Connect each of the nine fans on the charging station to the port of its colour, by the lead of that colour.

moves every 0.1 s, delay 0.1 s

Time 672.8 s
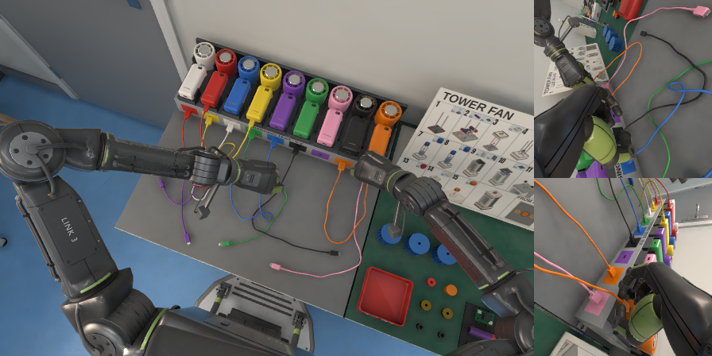C572 R569715328530580551407512535000t519536606i525551606m507545563r490543556l478542551e612657232 L499712320517588544406500535015t517474607i517432608m507457574r490460566l479461560e409624300

R497499494t499505498i495499500r500500499
R498499496t499503499
Rm500500501r500500501
Rt500504499r500500501
Rt500504498
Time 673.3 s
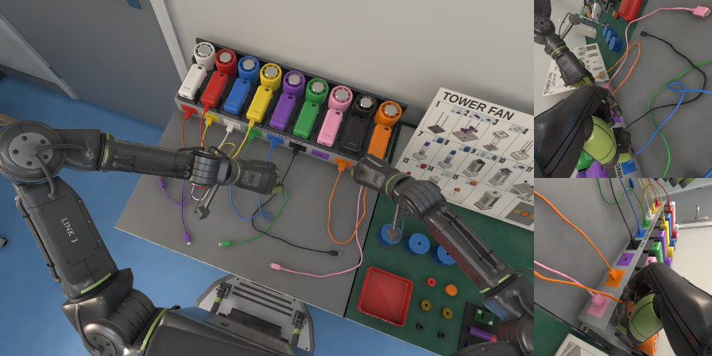C572 R568715327530580551407512535000t518537606i519553607m507545563r490543557l478542551e613656231 L499712320517588544406500535015t517474607i517432608m507457574r490460566l479461560e409624300

R499498497497501501500
R498498493492502504500
R497498492486502507500
R497498493482503510500
R497499496479504511500
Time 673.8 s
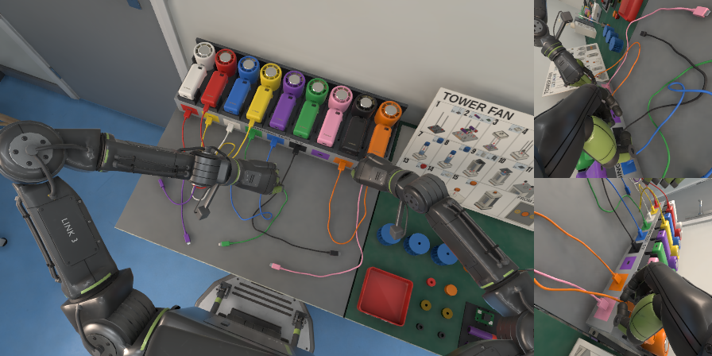C572 R567715323523591534408510537000t518537606i519553607m507545563r490543557l478542551e611656234 L499712319517588544406500535015t517474607i517432608m507457574r490460566l479461560e409624300

R498499498477504512500
R498499498480503511500
R498499499485502508500e490501516
R499499499490501505500
R499498499
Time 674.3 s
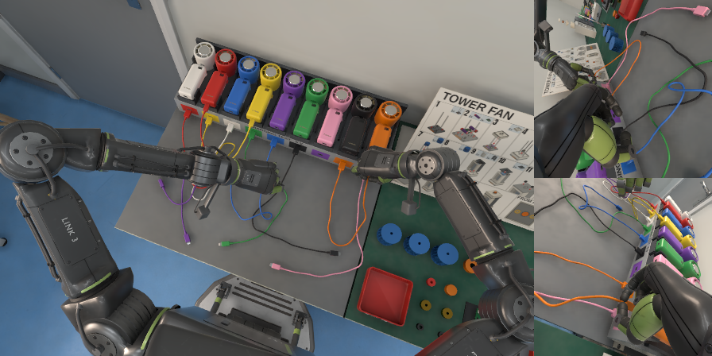C572 R566715322507600501408506539000t518537606i519553608m507545563r490543557l478542551e606657243 L499712320517588544406500535015t517474607i517432608m507457574r490460566l479461560e409624300

hold
hold
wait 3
R501499499
hold
hold
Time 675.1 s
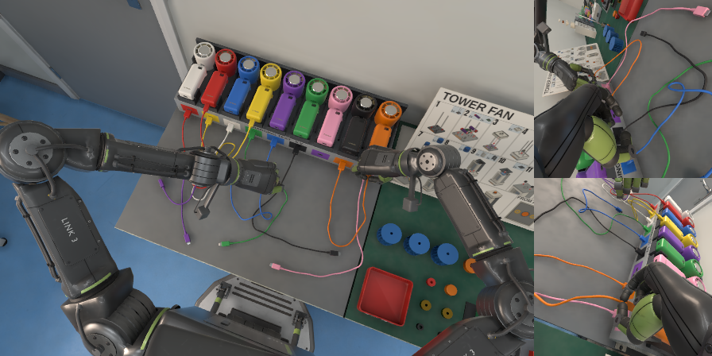C572 R566715322507600500408507539000t518537606i519553608m507545563r490543557l478542551e606657243 L499712320517588544406500535015t517474607i517432608m507457574r490460566l479461560e409623300

hold
L506500497498494501500
L514501497496486501500
L520502498495479500500
L525502497495475499500
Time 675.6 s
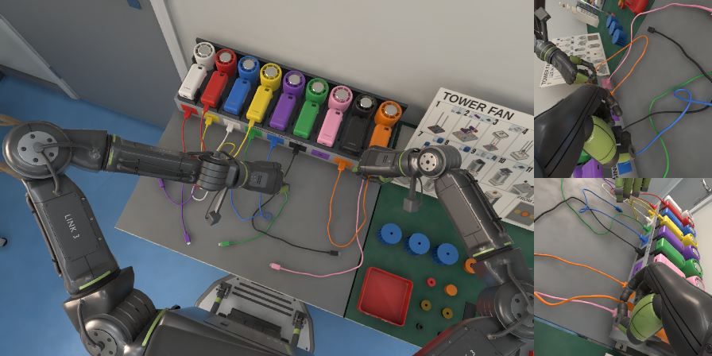C572 R566715322507600500408507539000t518537606i519553608m507545563r490543557l478542551e606657243 L504713319508591542401500517015t517474607i517432608m507457574r490460566l479461560e410634306

L529502497494473499500
R500499499 L530503497493472499500
L532505498493472498500
L533507500493472498500e551507508
L533509501493473497500
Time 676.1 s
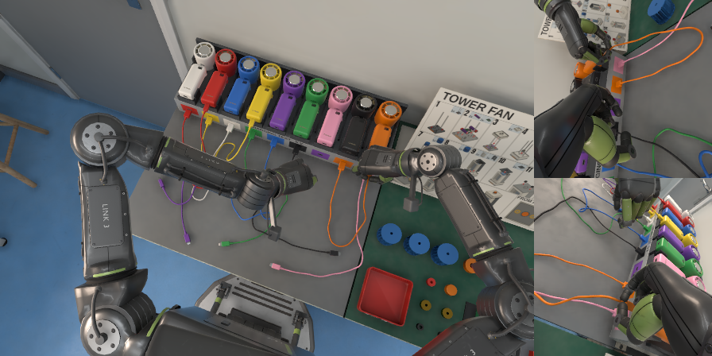C572 R566716322507600500408507539000t518537606i519553608m507545563r490543557l478542551e606657243 L521716318490595528406501465015t517474607i517432608m507457574r490460566l479461560e433641313

L532509501494475497500
L526507501495480497500
L519504500496486497500
L508502500498493498500
hold
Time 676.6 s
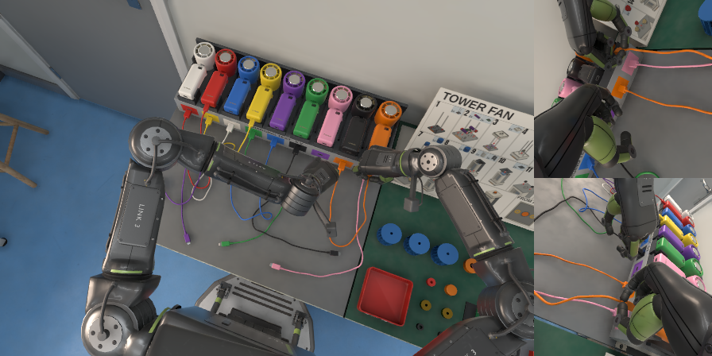C572 R566716322507600500408506539000t518537606i519553608m507545563r490543557l478542551e606657243 L534720318487598516423500437015t517474607i517432608m507457574r490460566l479461560e450647313

L498499500
hold
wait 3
L498499500
hold
hold
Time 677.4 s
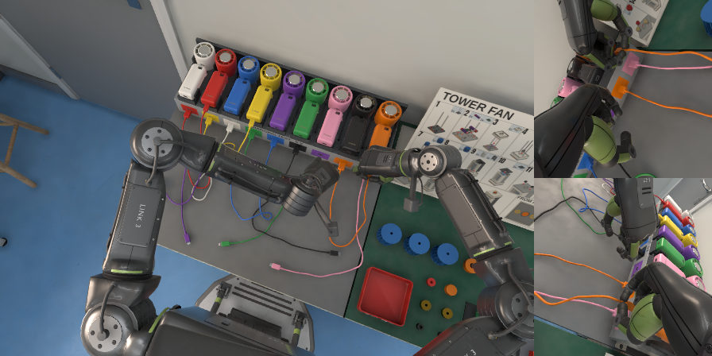C572 R566716322507600500408506539000t518537606i519553608m507545563r490543557l478542551e606657243 L534720318487598516423500437015t517474607i517432608m507457574r490460566l479461560e450647313

hold
R499499501500502496500
R500499503499503491500
R499498505498503487500
R500498506498504485500
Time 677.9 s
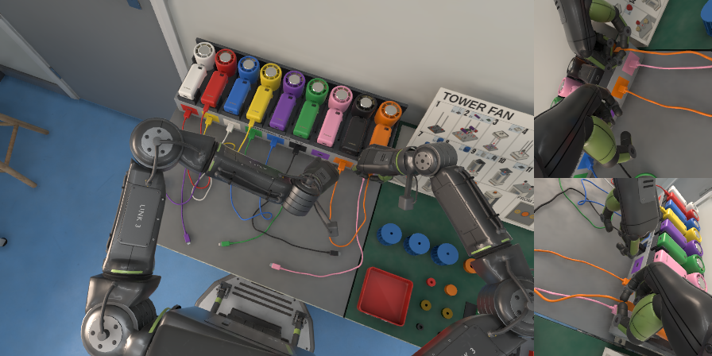C572 R567716323519598499411518542000t518537606i519553608m507545563r490543557l478542551e604654246 L534720318487598516423500437015t517474607i517432608m507457574r490460566l479461560e450647313

R500499505498503487500
R500499503499502490500
R500498501
hold
hold
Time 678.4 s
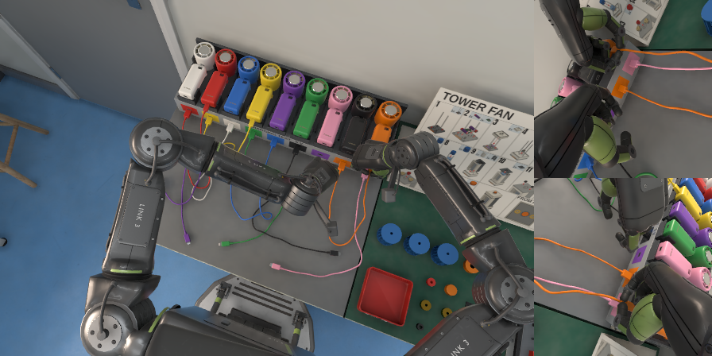C572 R568715325533594496416531544000t518537606i519553608m507545563r490543557l478542551e601650249 L534720318487598516423500437015t517474607i517432608m507457574r490460566l479461560e450647313

hold
hold
R498498499
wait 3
R499500501501500498500
R500500503503500497500
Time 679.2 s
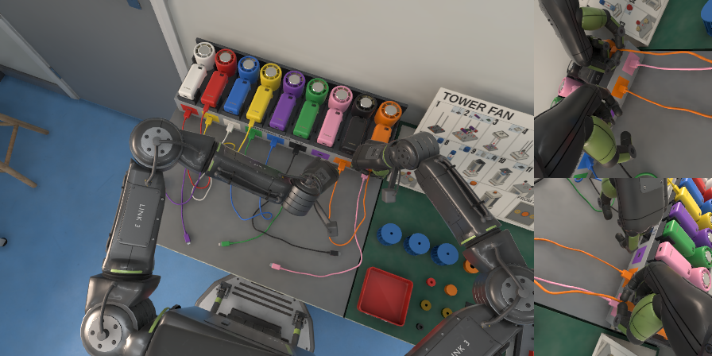C572 R568715325533594496416531544000t518537606i519553608m507545563r490543557l478542551e600650249 L534720318487598516423500437015t517474607i517432608m507457574r490460566l479461560e450647313

R500500503
R500499502501501499500
R500499502
hold
R499499501
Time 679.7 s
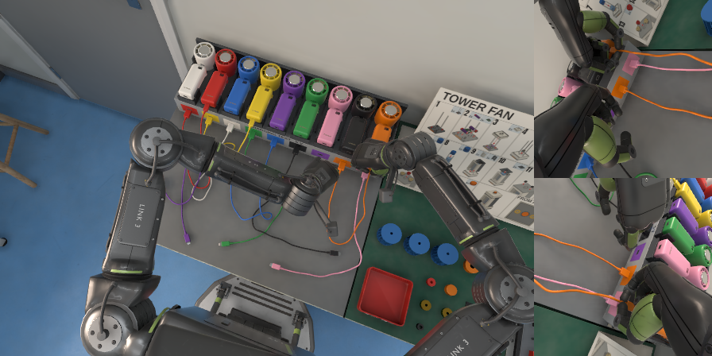C572 R568716326536593498417533546000t518537606i519553608m507545563r490543557l478542551e600650250 L534720318487598516423500437015t517474607i517432608m507457574r490460566l479461560e450647313

R499499502t501505498i501495498
R500499502i501495497
R501498501t500506497i501494497r500500499
R500498501t500508496i501493496m500500499e498498502
R500498502e497497503
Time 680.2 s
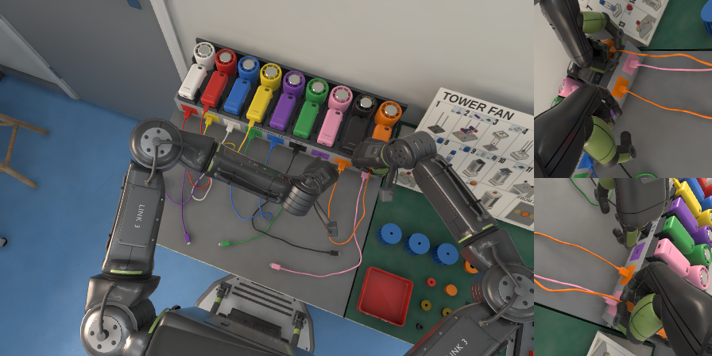C572 R569716327536593498417533546000t518537606i519552608m507545563r490543556l478542551e600650250 L534720318487598516423500437015t517474607i517432608m507457574r490460566l479461560e450647313

Rt501509496i502492495
hold
hold
R499499500
R499499499
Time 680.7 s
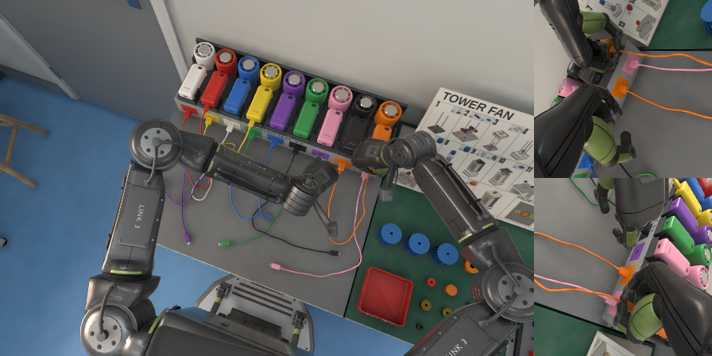C572 R568716327536593498417533546000t519538606i519552608m507545563r490543556l478542551e599649250 L534720318487598516423500437015t517474607i517432608m507457574r490460566l479461560e450647313

R499499498501500502500
R499498497501499503500
Rt500504498i501495497m500500501
Rt500503499i501496498m500499502r500500501l501499501
hold
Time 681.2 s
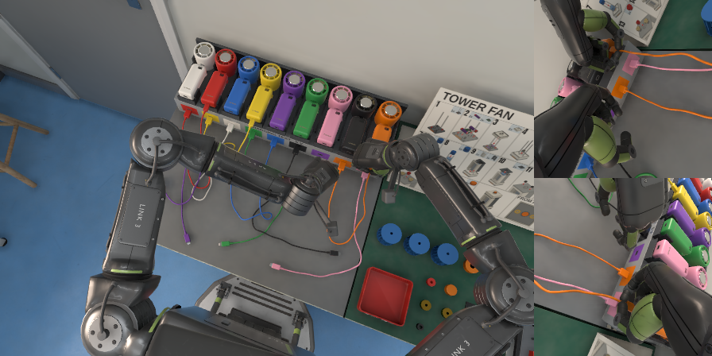C572 R568716326533594500416530545000t518538606i519552608m507545563r490543556l478542551e601650249 L534720318487598516423500437015t517474607i517432608m507457574r490460566l479461560e450647314

hold
R499499500499500501500t500504498
R500499500498499501500
R500498500
R499498501500499500500
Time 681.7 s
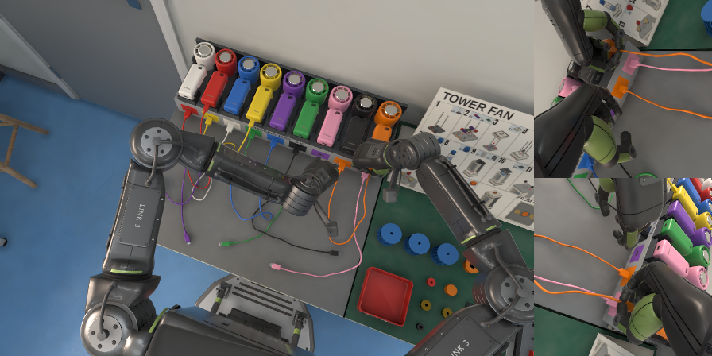C572 R569716326532595498415530544000t518537606i520552608m507544564r490543557l479541552e600650250 L534720318487598516423500437015t517474607i517432608m507457574r490460566l479461560e450647313

R499499501501500501500t500505498
Ri501494497m500501499r500500499l500501500
R500499501500500500500t500506497i501494496l500501499
R500498501t500507496i501493495
R500499501500500499500t500508496i501492495m500500499r500501499
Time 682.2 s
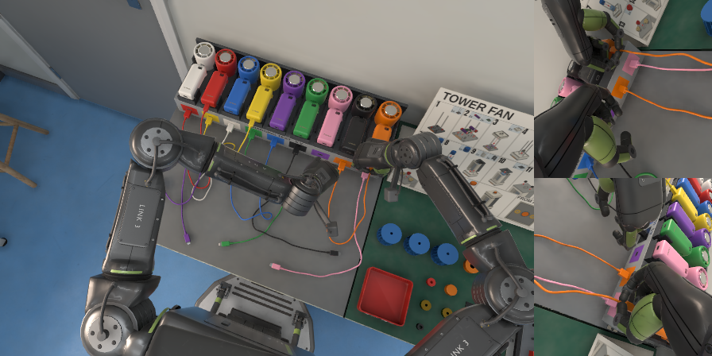C572 R569716327532595499415529544000t518538606i520552608m507545564r490542557l478542552e600651250 L534720318487598516423500437015t517474607i517432608m507457574r490460566l479461560e450647313

R500499502t500509495i501491494
hold
Ri499492495
Rt500507497i501493496
R501498502
